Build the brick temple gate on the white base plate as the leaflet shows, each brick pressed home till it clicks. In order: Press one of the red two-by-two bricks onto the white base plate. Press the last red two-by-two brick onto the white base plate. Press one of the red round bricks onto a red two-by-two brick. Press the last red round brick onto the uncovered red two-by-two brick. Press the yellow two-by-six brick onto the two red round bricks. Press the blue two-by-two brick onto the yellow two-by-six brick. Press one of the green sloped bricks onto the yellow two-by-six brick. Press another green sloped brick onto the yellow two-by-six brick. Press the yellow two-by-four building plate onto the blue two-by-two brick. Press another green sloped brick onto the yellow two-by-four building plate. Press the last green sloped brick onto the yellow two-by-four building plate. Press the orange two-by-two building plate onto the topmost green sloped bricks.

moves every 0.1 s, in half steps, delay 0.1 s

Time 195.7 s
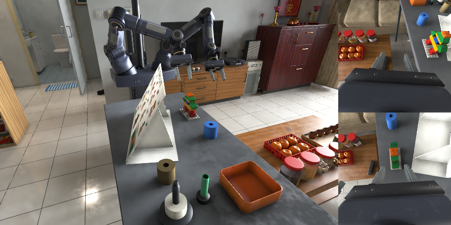C528 R517579493518584449405501468054e432506523 L570589516516562423402500479054e562507625

R488494531
R494496512
hold
hold
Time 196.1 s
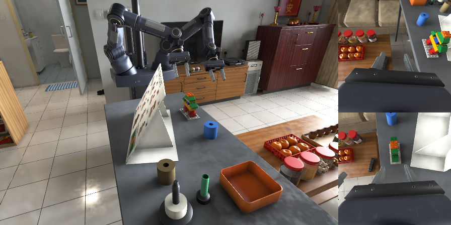C528 R515578499518584449405500468054e431502526 L570589516516562423402500479054e562507625

hold
hold
R498500501
hold
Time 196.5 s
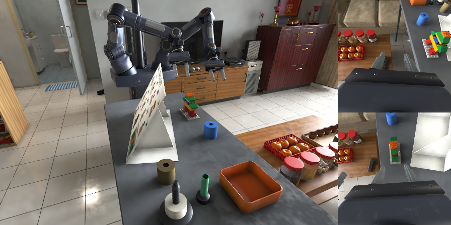C528 R515578499518584449405500468054e431502526 L570589516516562423402500479054e562507625

R498500501
hold
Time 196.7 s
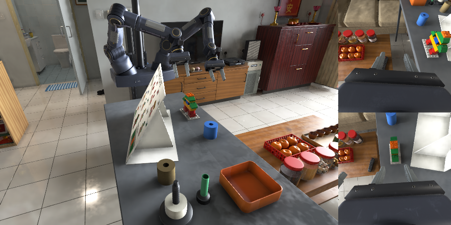C528 R516578499518584449405500468054e431502526 L570589516516562423402500479054e562507625

hold
hold
hold
hold
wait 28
done
